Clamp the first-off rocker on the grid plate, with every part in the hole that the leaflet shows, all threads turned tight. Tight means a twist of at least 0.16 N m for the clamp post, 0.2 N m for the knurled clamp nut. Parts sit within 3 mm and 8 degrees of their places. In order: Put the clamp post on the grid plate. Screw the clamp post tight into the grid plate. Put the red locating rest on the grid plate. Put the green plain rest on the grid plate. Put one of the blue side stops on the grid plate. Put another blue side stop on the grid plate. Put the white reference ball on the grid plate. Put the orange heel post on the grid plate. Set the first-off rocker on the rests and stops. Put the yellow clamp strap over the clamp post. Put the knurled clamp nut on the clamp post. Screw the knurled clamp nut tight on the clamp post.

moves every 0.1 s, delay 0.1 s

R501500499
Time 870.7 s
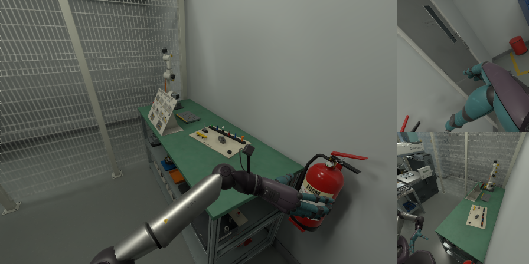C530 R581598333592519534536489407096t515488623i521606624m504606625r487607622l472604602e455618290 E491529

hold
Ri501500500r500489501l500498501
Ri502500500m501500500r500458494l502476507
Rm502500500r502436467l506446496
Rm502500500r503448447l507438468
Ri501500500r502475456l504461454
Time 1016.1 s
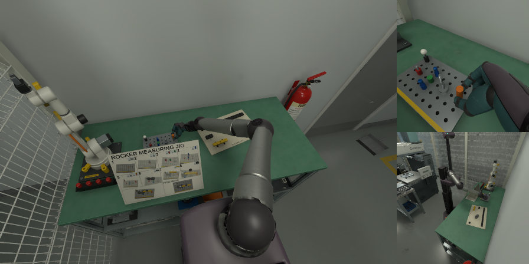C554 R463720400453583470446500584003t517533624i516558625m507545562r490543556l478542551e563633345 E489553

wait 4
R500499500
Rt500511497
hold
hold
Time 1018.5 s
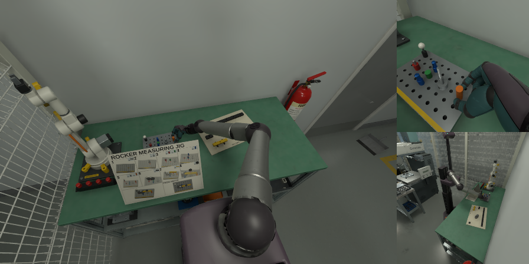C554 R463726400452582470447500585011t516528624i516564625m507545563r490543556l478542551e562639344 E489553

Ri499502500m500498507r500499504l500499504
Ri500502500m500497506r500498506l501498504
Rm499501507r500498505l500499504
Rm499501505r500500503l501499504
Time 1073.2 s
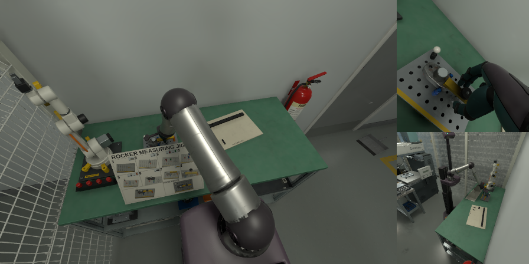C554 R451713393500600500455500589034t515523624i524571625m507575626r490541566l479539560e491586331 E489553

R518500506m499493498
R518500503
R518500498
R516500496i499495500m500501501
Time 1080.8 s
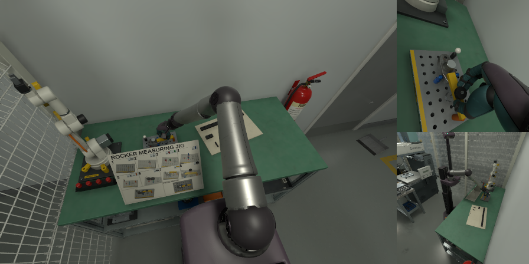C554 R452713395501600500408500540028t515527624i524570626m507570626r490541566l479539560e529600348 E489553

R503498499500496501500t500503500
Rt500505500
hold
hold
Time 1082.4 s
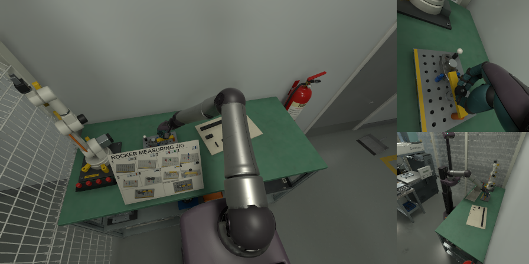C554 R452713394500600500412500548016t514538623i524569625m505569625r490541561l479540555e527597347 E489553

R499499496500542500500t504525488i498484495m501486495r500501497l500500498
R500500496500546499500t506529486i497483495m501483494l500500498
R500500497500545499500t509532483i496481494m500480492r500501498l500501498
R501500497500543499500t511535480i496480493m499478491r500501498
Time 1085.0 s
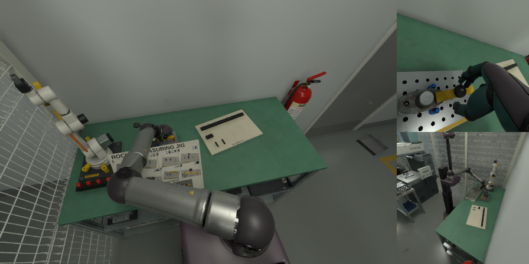C554 R451713394500600500540500592039t515522624i524576625m506575625r490541562l479540557e452624287 E489553

R501499500r500500502l500500502
Ri500498500r500500502l500500502
R501499501r500500502
R502499501i499498500
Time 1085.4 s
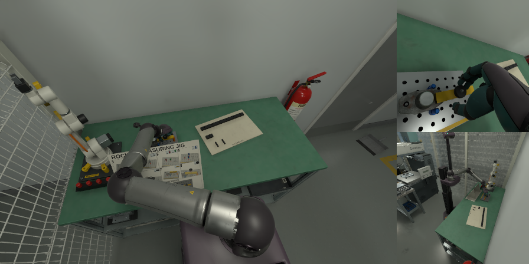C554 R450713394500600500539500592036t515521625i524573625m506572625r490541565l478540559e452624287 E489553

R502499502i499499500r500499501
R502499502r500499501
R502499502
hold
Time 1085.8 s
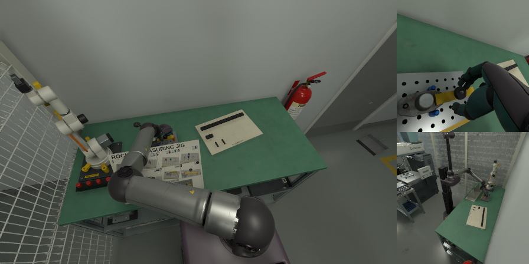C554 R451713395500600500539500592035t515521625i523572625m506572625r490540566l478540559e452624288 E489553

hold
hold
R501499499500493500500
R502499499500486500500
R502500499500476501500
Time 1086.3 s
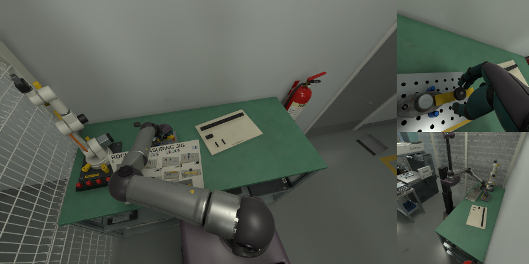C554 R451713395500600500536500593035t515521625i523572625m506572625r490540566l478540559e452622289 E489553

R503500499500468501500
R503500499500464500500
R503499499501465500500
R501498499501466500500
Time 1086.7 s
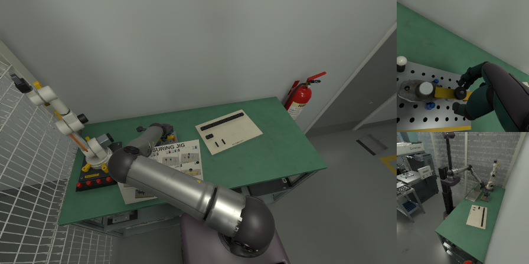C554 R452714395500600499499501600035t515521625i523572625m506572625r490540566l478540559e462600306 E489553

R500496499501467500500
R499496500501464501500
R499496500500460501500
R499496501500456502500
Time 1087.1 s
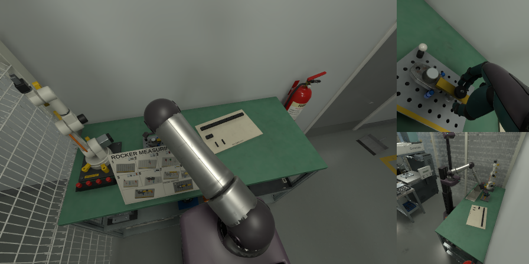C554 R452714395501600500459501591035t515521625i523572625m506572625r490540566l478540559e492587332 E489553

R500496501500452502500
R503497501500454502500t500506500i501495500m500495500
R508498500500463501500
R510499499500475501500t500506500i500495500m500495500
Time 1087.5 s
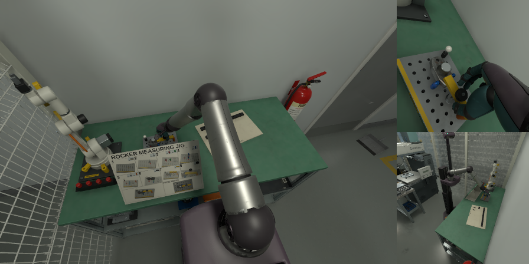C554 R450713395500600500418500557030t515524625i524569626m506570625r490540566l478540559e522595346 E489553

Rt500505500i500494500m500495500
Rt500505500i500498500m501500500
Rt500505500
Rt500505500i499498499
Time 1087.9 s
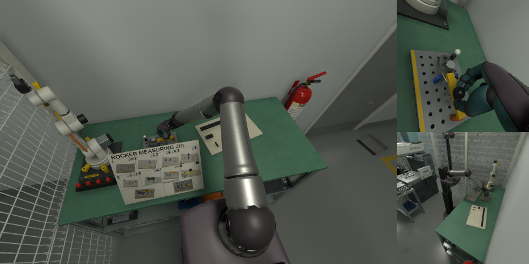C554 R452712395499600501410499543022t515531625i525569626m506568626r490540566l478540559e529598348 E489553

Rt500505500m500499500
Rt500505500
Rt501513495i498489497m499492497r500500499
Rt503527488i497480495m499485494r500500497l501500498
Rt506538479i496473491m499478490
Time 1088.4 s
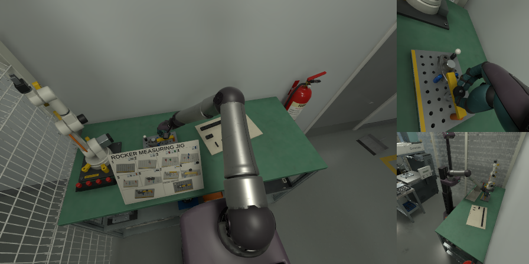C554 R452713395499600501410499543017t515536624i524569626m506567625r490540564l479540558e529598348 E489553

Rt506537480m499480491r500500497l501500497
Rm499480491r500500497
Rl501500498
Rr500500497l500500498
R502501498499502499500
R502501498499507500500r500501497l500500498
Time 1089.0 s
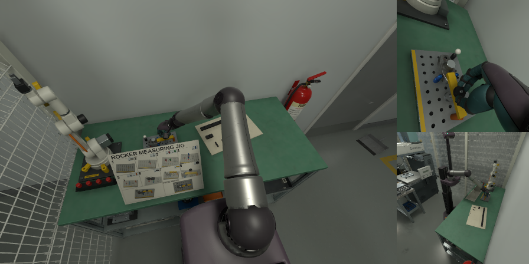C554 R452713395499600501410499544016t514536624i523569626m505566625r490540560l479540554e529598348 E489553

R502501497499515500500
R501502496499526499500r500501498l500501498
R501502495499536499500
R501502495500543499500
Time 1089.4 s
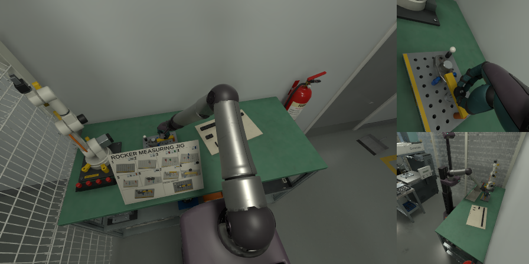C554 R451713394499600500424500565015t509537623i523567626m505567625r490541558l478540552e517591344 E489553

R501502495500545499500t512536480r500501499l500501499
R502502496500543499500
R503502496500540499500t516535481i497478492m500477490l500501499
R503502497499537499500r499501499
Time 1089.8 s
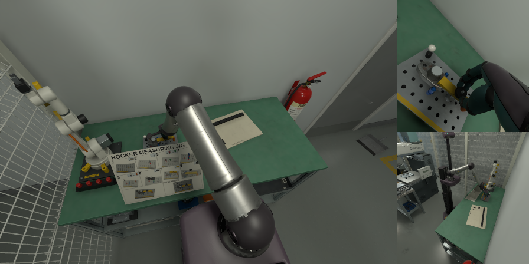C554 R451713394499600500465499594014t507538623i524566626m506568625r490542557l478542551e486586327 E489553

R502502497499535499500e403549412
R501501496499534499500t517535481i496477491r500501499e416568411
R499500496500536499500e435581418
R499500496500539498500t518535480e456585431
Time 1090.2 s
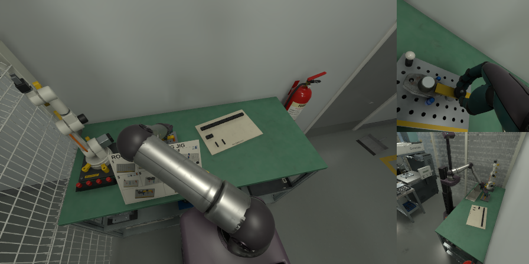C554 R451713394498600500506501600014t507538623i525566626m509568625r490543556l478542551e458603300 E489553

R499500496500534498500
R499500496500526498500t519536480m496476489
R500500496500516499500
Rt520536479
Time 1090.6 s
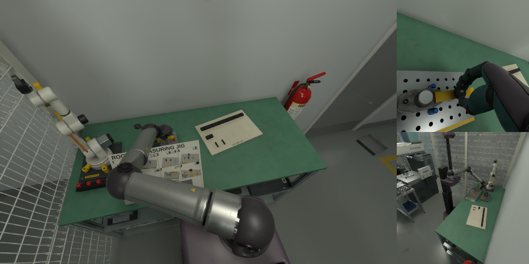C554 R451714394500600501537500593014t508537623i525566626m508568625r490543556l478542551e452622288 E489553

hold
hold
Rt520537479i495476491
R500500497t515530485i496480493m498481492
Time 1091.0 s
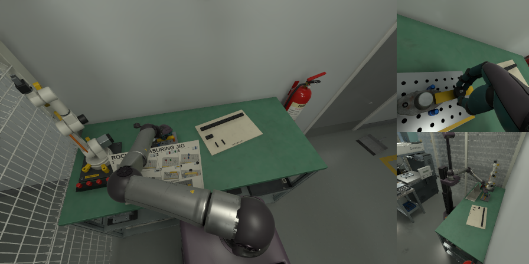C554 R451714394500600501539499592015t510537623i525567626m508568625r490543556l478542551e452623288 E489553

Rt507512496i498492498m499492498
Rt499499500i500501500m500501500
Rt499497500i499503500m500503500
Rt500495500i499504500m500504500
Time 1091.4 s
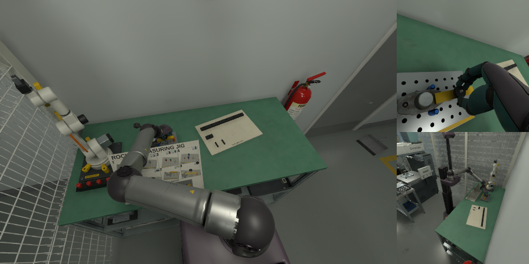C554 R451714394500600500540500592019t509536623i526569626m508571626r490543556l478542551e452623288 E489553

Rt503485500i499507499m500508499r500498503l500500502
Rt504487501i498506499m499507499r500498506l501498505
Rt504491501r500499505l500499503
Rt503497501i499498500m499497500r500500503l501498505
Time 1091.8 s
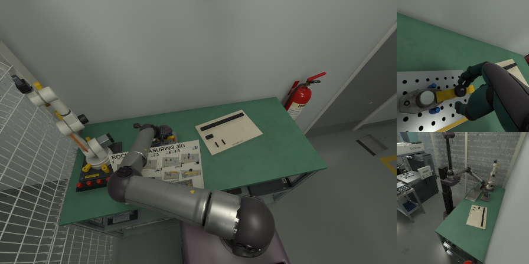C554 R451714394500600500540500592040t513522624i524576625m507579625r490541561l478540555e452623288 E489553

R501499500i500496500m499493500r500500502l501499504
R501499501r500500502
R502499501t501500500i500498500r500500502l500500502
R502499501r500500502
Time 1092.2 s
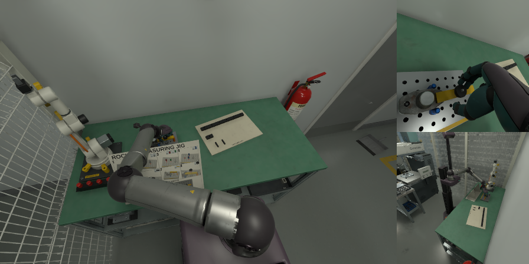C554 R451714394500600500540500592036t514522624i524573625m506572625r490541563l479539559e452623288 E489553

R502499501m500500501r500500502l500500501
R502499502
R502499502r500499502
R502499502
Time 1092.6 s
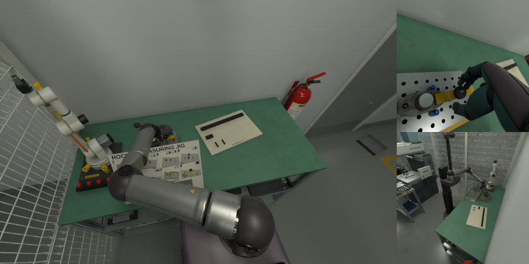C554 R451714395500600500540500592035t515522624i524572625m506572626r490541565l479539560e452624289 E489553

hold
hold
hold
R500499499500492501500
R500499499501484501500
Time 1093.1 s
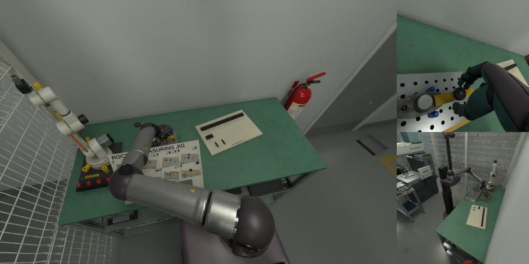C554 R451714395500600500540500592035t515522624i524572625m506572626r490540566l479539560e452623290 E489553

R502499499500473501500
R503500499500466500500
R504500499500463500500
R502499498501463500500
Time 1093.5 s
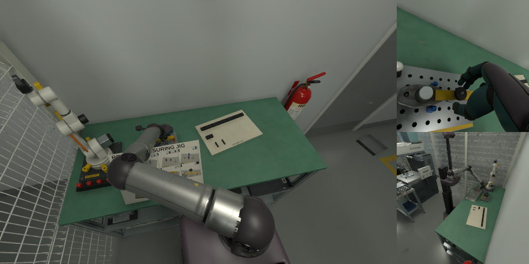C554 R451715396499600499508501600035t515522624i524572625m506572626r490540566l479539560e459604302 E489553

R501497499501464500500
R499496499501462500500
R498496500500459501500
R500495500500459502500t500505500i500496500m500494500
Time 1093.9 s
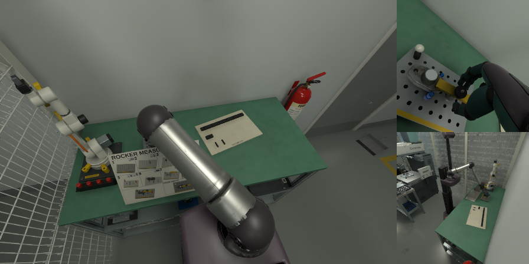C554 R451715395501600500465501594035t515522624i524572625m506572626r490540566l479539560e487588329 E489553

R504495500500465502500
R506496498501475502500t500505500i500495500m500494499
R505498497500486501500t500504500i500495500m500494499
Rt500504500i499500500m500499499
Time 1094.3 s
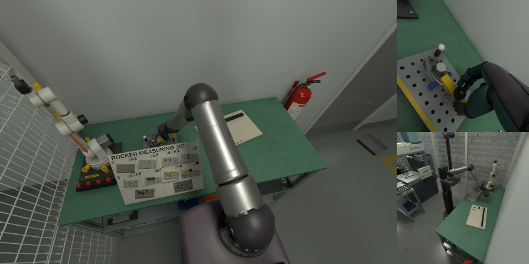C554 R451714395500600501432499573026t515527624i524569626m506567626r490540566l479539560e510590341 E489553

Rt500504500i499500500
Rt500504500
Rt500504500
Rt500504500m500499500
